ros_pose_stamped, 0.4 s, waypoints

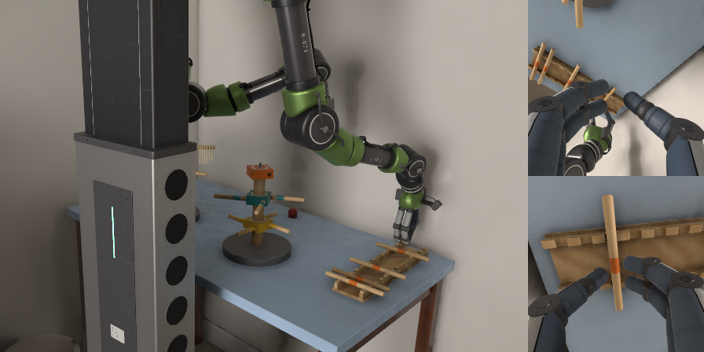R 514 -388 70, -7 1 -100, -99 8 7, 15, tips 0 -17 146, 12 16 147, -12 16 146. L 443 -142 305, 4 -16 -99, 90 44 -4, 15, tips 0 17 146, 12 -16 147, -12 -16 146. Base. Camera -781 -800 582, 79 55 -26, 58 -81 4
right_pose: {position: {x: 0.5140, y: -0.3875, z: 0.0702}, orientation: {x: 0.678, y: -0.734, z: -0.027, w: 0.023}}
right_gripper: {position: 0.0154}
right_thumb: {thumb_x: 0.0000, thumb_y: -0.0168, thumb_z: 0.1458}
right_index: {index_x: 0.0115, index_y: 0.0156, index_z: 0.1465}
right_middle: {middle_x: -0.0115, middle_y: 0.0159, middle_z: 0.1465}
left_pose: {position: {x: 0.4430, y: -0.1424, z: 0.3048}, orientation: {x: 0.526, y: 0.846, z: -0.060, w: 0.059}}
left_gripper: {position: 0.0151}
left_thumb: {thumb_x: 0.0000, thumb_y: 0.0165, thumb_z: 0.1457}
left_index: {index_x: 0.0115, index_y: -0.0157, index_z: 0.1466}
left_middle: {middle_x: -0.0115, middle_y: -0.0157, middle_z: 0.1465}
base: {forward: 0.0000, left: 0.0000, turn_left: 0.000}

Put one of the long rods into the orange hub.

right_pose: {position: {x: 0.5140, y: -0.3875, z: 0.0382}, orientation: {x: 0.678, y: -0.734, z: -0.028, w: 0.025}}
right_gripper: {position: 0.0156}
right_thumb: {thumb_x: 0.0000, thumb_y: -0.0158, thumb_z: 0.1458}
right_index: {index_x: 0.0115, index_y: 0.0160, index_z: 0.1467}
right_middle: {middle_x: -0.0115, middle_y: 0.0156, middle_z: 0.1466}
left_pose: {position: {x: 0.4433, y: -0.1427, z: 0.3048}, orientation: {x: 0.525, y: 0.847, z: -0.058, w: 0.059}}
left_gripper: {position: 0.0154}
left_thumb: {thumb_x: 0.0000, thumb_y: 0.0172, thumb_z: 0.1460}
left_index: {index_x: 0.0115, index_y: -0.0158, index_z: 0.1467}
left_middle: {middle_x: -0.0115, middle_y: -0.0155, middle_z: 0.1469}
base: {forward: 0.0006, left: 0.0006, turn_left: 0.000}
